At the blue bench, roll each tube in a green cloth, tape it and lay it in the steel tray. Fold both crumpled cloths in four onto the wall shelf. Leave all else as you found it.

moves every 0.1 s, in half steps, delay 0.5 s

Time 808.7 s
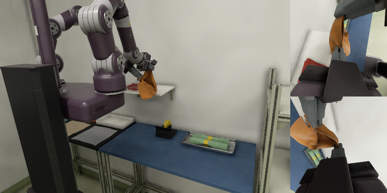C516 R507542533544547576524412541002e470457452 L489557541569572495460532414005e414465512

hold
L499504502500500500500
hold
hold
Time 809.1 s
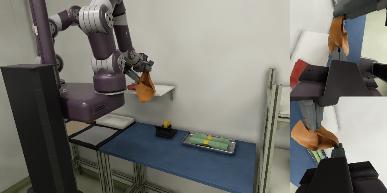C516 R504542527544547576524412541002e469455451 L487559535570570491459530414005e412465510

hold
hold
hold
hold
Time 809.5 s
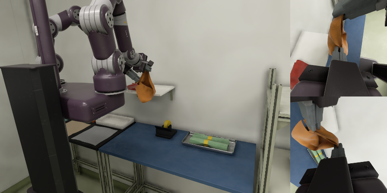C516 R504542528544547576524412541002e469454451 L487559535571570491459530414005e412465510

hold
hold
hold
L498496499
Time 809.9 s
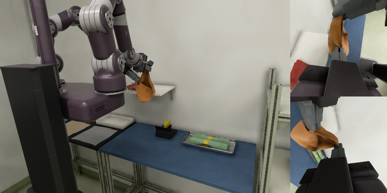C516 R504542528544547576523412541002e469454451 L487559535571570491459530414005e412465510

L501492496500500503500
L504490495
R500498497500502500500 L505488497
hold
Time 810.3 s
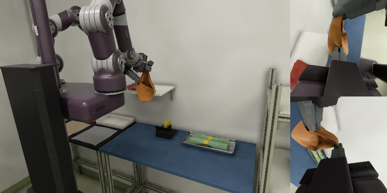C516 R504542528544547576523412541002e469454451 L487559535571570491459530414005e412465510

L500496497500500500510
L500498497500500500508
hold
L498498499
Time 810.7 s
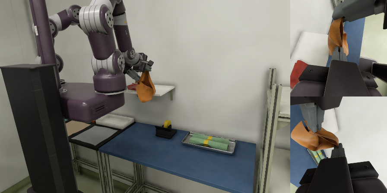C516 R504542528544547576524412540002e469454451 L487557534570571491459530414005e412464510

hold
hold
L498498499500500500487
hold
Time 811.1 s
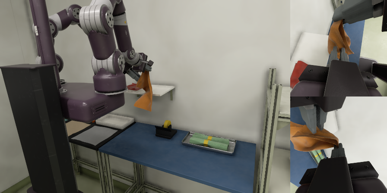C516 R504542528545547576524412540002e468454451 L488557534570571491459530414013e413464509

hold
hold
hold
hold
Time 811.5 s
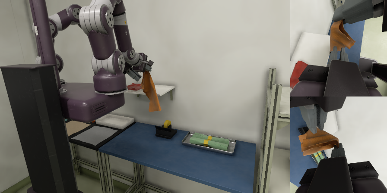C516 R504542528545547576524412540002e468454451 L488557534570571491459530414000e412464509

hold
hold
hold
hold
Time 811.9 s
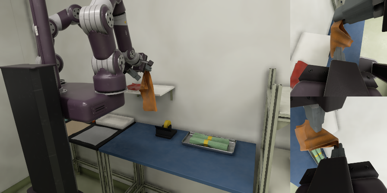C516 R504542528545547576524412540002e468454451 L488557534570571491459529414000e413464509

hold
hold
hold
hold
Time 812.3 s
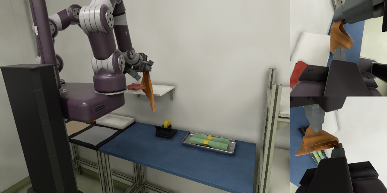C516 R504542528545547576524412540002e468454451 L488557534570571491459529414000e413464509

hold
hold
hold
hold
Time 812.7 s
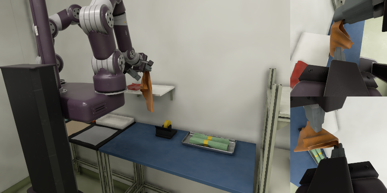C516 R504542528545547576524412540002e468454451 L488557534570571491459529414000e413464509

hold
hold
hold
hold
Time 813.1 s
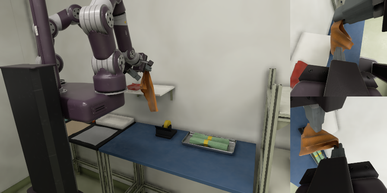C516 R504542528545547576524412540002e468454451 L488557534570571491459529414000e413464509

hold
hold
hold
hold
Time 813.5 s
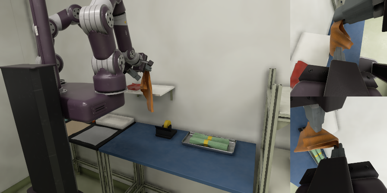C516 R504542528545547576524412540002e468454451 L488557534570571491459529414000e413464509

hold
hold
hold
hold
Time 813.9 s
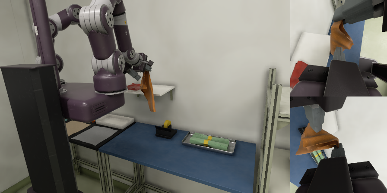C516 R504542528545547576524412540002e468454451 L488557534570571491459529414000e413464509

hold
hold
hold
hold
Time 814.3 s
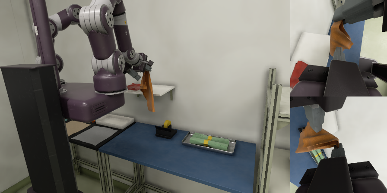C516 R504542528545547576524412540002e468454451 L488557534570571491459529414000e413464509

hold
hold
hold
hold
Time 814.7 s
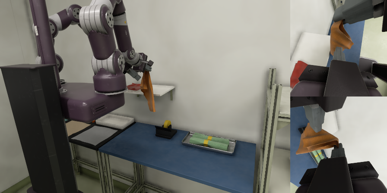C516 R504542528545547576524412540002e468454451 L488557534570571491459529414000e413464509

hold
hold
hold
hold
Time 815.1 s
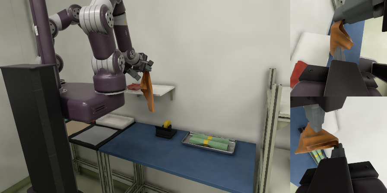C516 R504542528545547576524412540002e468454451 L488557534570571491459529414000e413464509

hold
hold
hold
hold
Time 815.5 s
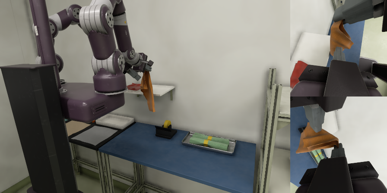C516 R504542528545547576524412540002e468454451 L488557534570571491459529414000e413464509

hold
hold
hold
hold
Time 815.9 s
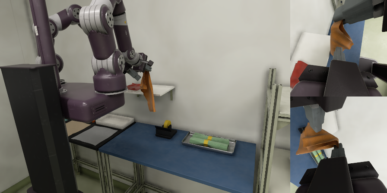C516 R504542528545547576524412540002e468454451 L488557534570571491459529414000e413464509

hold
hold
hold
hold
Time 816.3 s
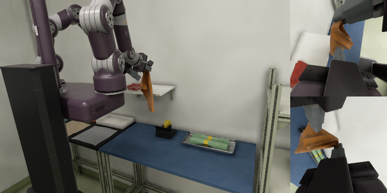C516 R504542528545547576524412540002e468454451 L488557534570571491459529414000e413464509

hold
hold
hold
hold
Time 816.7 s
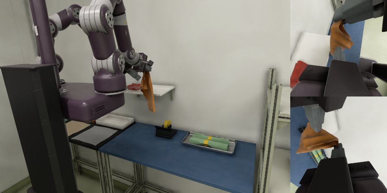C516 R504542528545547576524412540002e468454451 L488557534570571491459529414000e413464509

hold
hold
hold
hold
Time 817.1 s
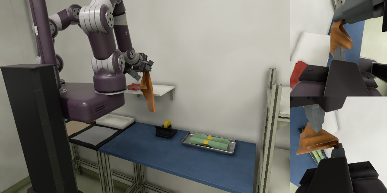C516 R504542528545547576524412540002e468454451 L488557534570571491459529414000e413464509

hold
hold
hold
hold
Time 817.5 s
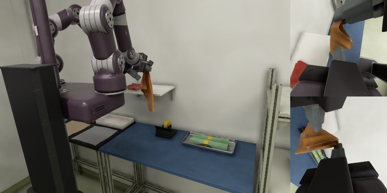C516 R504542528545547576524412540002e468454451 L488557534570571491459529414000e413464509

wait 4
R497500500495498503500 L489492501500498500510
R497502500489496507500 L479486504500494500512
R498502499481492511500 L471478507499492502500
R497502497474490513500 L467476509499490502509
R497502497473490514500 L464476510499488502500
R498504499473490514500 L465480508497488503508
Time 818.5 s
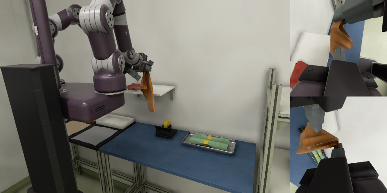C516 R504542528544548576524413542002e469454451 L487556535570571491459529414000e412463509

R498506499472490513500 L469486506497488503500
R497504497472490513500 L473492504497488503505
R497502497477494512500 L479496504499490502500
R501500496482498509500 L486498502499494502500
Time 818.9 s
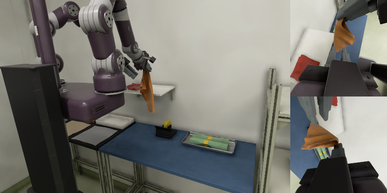C516 R504543528536562570528421555002e469452449 L482552536570571495464529411021e408460507

R504498495483500505500 L487500500499496502500
R497504497484498507500 L487502500499496502504
R494510498478498511500 L484504500497494500500
R495510496473500511500 L482506501496492502505
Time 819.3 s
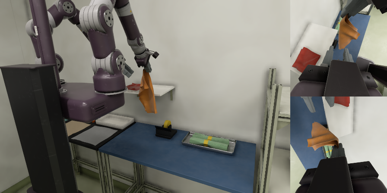C516 R504544528524579557531439573002e470450449 L475550538569572500473526407034e402457503

R497510495470500512500 L480508499496492502500
R495510493470500512500 L481512498496494502505
R495510493472500513500 L484516497496494502500
R497510495473500511500 L488518496497492500500
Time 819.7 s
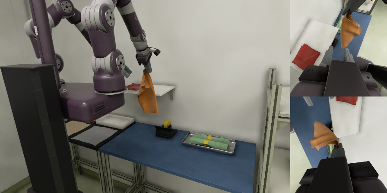C516 R504545527519586548533449579002e471449451 L473550538568573502475525406038e402456503

R497508495477500510500 L491516495497494500500
R495504496484500507500 L494512495497496500500
hold
L497500495500500500503
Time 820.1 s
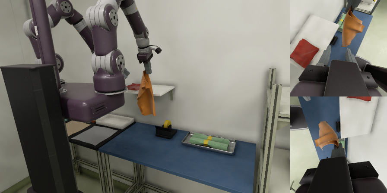C516 R503548526510596525537473589002e475451460 L469553538567574503481521404048e400457503

R498498496
hold
hold
hold
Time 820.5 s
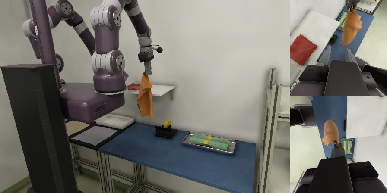C516 R503549526505599513538486591002e477452465 L468556538567574504484520403048e400458503

hold
hold
hold
hold
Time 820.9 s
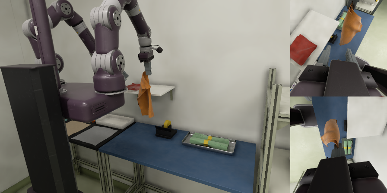C516 R503549526505599513538486591002e477453466 L468556538567574504484520403051e400458503

hold
hold
hold
hold
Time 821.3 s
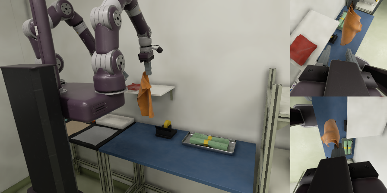C516 R503549526505599513538486591002e477453466 L468556538567574504484520403051e400458503

hold
hold
hold
hold
hold
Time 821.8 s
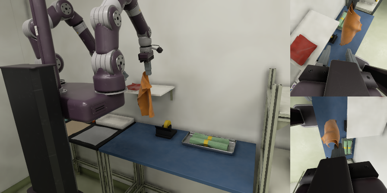C516 R503549526505599513538486591002e477453466 L468556538567574504484520403051e400458503

R497498497499508502500 L496504499502502507500
R495500496499516502500 L493508502506506515500
R495500496500524503500 L489514504508510522500
R494498495501532506500 L485518506510514526500
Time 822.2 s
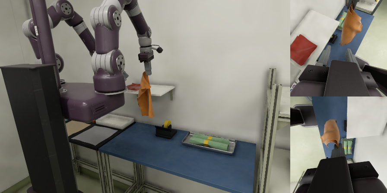C516 R503549526505599513538486591002e477453466 L468556538567574504484520403051e400458503

R492498494501536506500 L484520507512514530500
R492498494501536506500 L482520506513514531500
R494500495501536506500 L483518505512514530500
R493498497501536506500 L485518503512514530503
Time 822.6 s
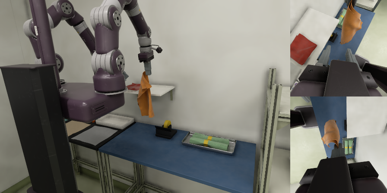C516 R502549526505599512543486589002e477453466 L467557538563577504481521404051e401458504

R491498495501536506500 L485518503512514530500
R491498495501536506500 L487516503513514528500
R491498498501536506500 L487514503514512527500
R491498498502536504500 L490514502514508521500
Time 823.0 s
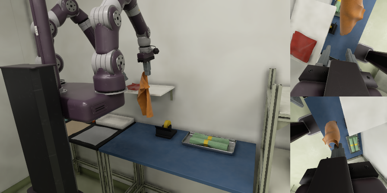C516 R501550525505599512565488575002e477452466 L464561540546589505466523409051e407455507

R491498498502536504500 L496512502513500500500
R491498498499536504500 L502508501512492482500
R491498498499530504500 L500504503510488478500
R491498498500524503500 L499504502508490481500
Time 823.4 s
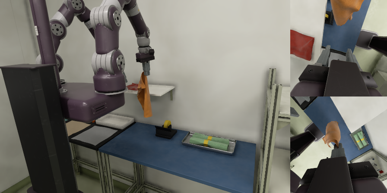C516 R500550525504599511585491552002e476452465 L461565541525596510451521416054e416453509

R493500499502520501500 L498504499507492482500
R494498498502516501500 L497504497504494485500
R495498496
Le488512493
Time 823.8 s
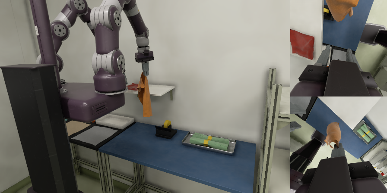C516 R499550525504599510596493528002e476452466 L461568542527595519453530417054e416454508

hold
hold
hold
L497500497500500500503
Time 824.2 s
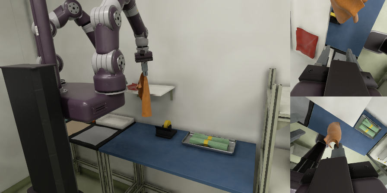C516 R498550525504599510599495516002e475452466 L462569543535590525461538416054e409460503

R495498496500506500500 L498500496501498496500
R494498498500514500500 L498500499506496489500
R493498499500518503500 L492502509512490489500e488514490
R493498499500520503500 L495502503508490486500
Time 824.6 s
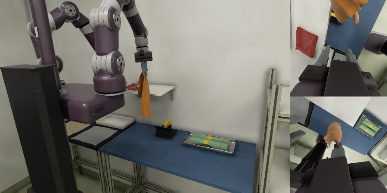C516 R498550525504599510599495515002e475453465 L461569542535590525461538416054e408461502

R494498501500526503500 L503504493506492479500
R491500498500532503500 L503506490509492473500
R490498500502536504500 L503502493509490469500
R492498501501536506500 L501498496509488469500
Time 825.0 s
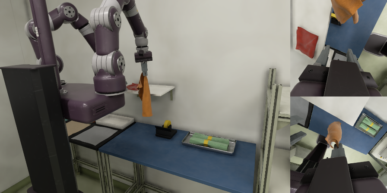C516 R497550525504599510599495511002e475453465 L461569542538589527464541416057e405463500

R493498502501536506500 L500496497509490469500
R492498501499536504500 L502494494507494469500
R492498501500536503500 L504492488504496470500
R492498501500536503500 L505490484502496468500
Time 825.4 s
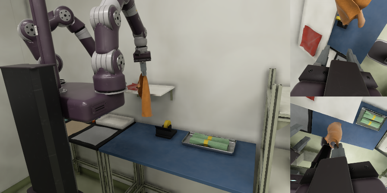C516 R496550525504600509600497492002e475452466 L461570543547580536476551417057e402467498

R490498502500536503500 L511490480504498467500
R492498504500536503500 L513490477502500468503
R493498502502536504500 L514488473502500468500
R493498502502536504500 L515484471502498468500
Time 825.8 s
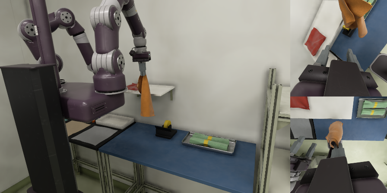C516 R494550526503600508592500462002e474452467 L462570542563564544497559420057e403470498

R492498501499536504500 L517484470504498467500
R492498504499536504500 L517482470502498468500
R493498502500530503500 L513484474501500473500
R494498501502522501500 L508488481501500480500
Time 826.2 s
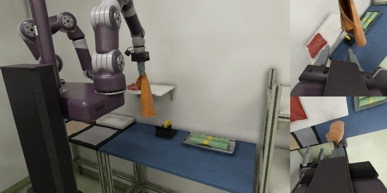C516 R493550527503600507581502441002e474453468 L464568538574549546510560420060e404474499

L504492488502500488500
R498498499500504500500
hold
hold
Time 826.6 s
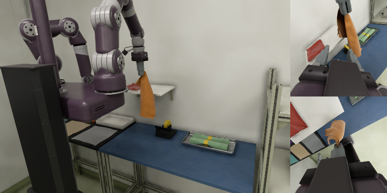C516 R491550528502600506560504420002e474453469 L469564531583528548527556422060e408481496

Re500502500 Le536494519
hold
hold
hold
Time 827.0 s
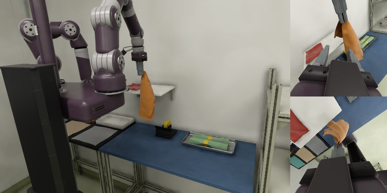C516 R491550528502600507554504416002e474453469 L470563530585521549531555422060e409483496

R497498497 L497498497
hold
hold
hold
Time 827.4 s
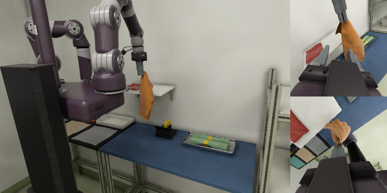C516 R491550528503600507554504416002e474453469 L469563530585522548531555422060e413482498

hold
hold
hold
hold
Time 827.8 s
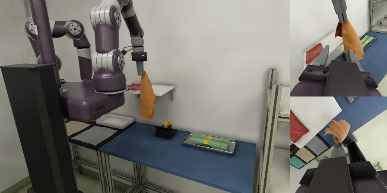C516 R491550528502600507554504416002e474453469 L469563530585521549531555422060e413482498

hold
hold
hold
hold
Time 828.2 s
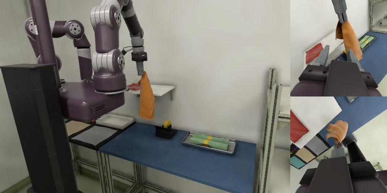C516 R491550528502600507554504416002e474453469 L470563530585521549531555422060e413482498

hold
hold
hold
hold
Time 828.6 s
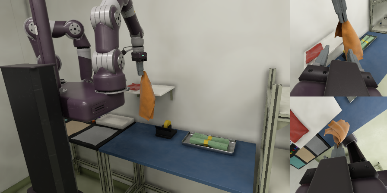C516 R491550528502600507554504416002e474453469 L470563530585521549531555422060e413482498

hold
hold
hold
hold
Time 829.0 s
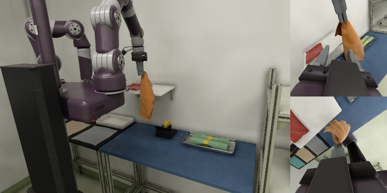C516 R491550528502600507554504416002e474453469 L470563530585521549531555422060e413482498

hold
hold
hold
hold
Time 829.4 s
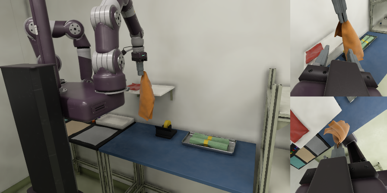C516 R491550528502600507554504416002e474453469 L470563530585521549531555422060e413482498

hold
hold
hold
hold
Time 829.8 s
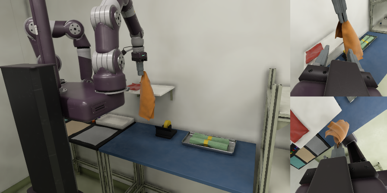C516 R491550528502600507554504416002e474453469 L470563530585521549531555422060e413482498

hold
hold
hold
hold
hold
